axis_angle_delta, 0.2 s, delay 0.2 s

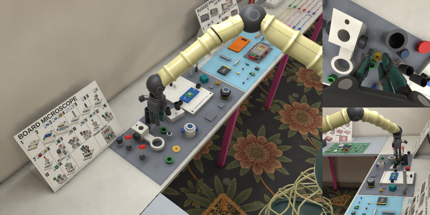R 892 -173 67, 0 0 -100, -34 -94 0, 23. Camera 677 793 1204, 13 -67 -73, -98 -20 0

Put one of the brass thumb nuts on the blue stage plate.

position: -1.4 -3.1 5.7; rotation: 0.00 0.01 1.00 26.1; gripper: 1.6
